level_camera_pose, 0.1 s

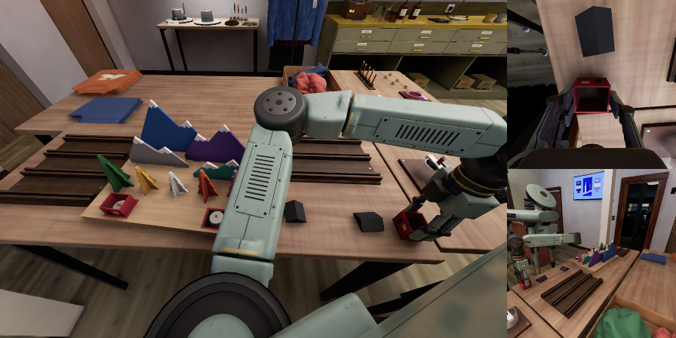R 396 412 210, 0 100 0, 14 0 99, 55. Base. Camera 1309, 0 73 68, 100 0 0
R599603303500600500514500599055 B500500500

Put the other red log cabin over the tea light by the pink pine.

R599595303500600500514500599044
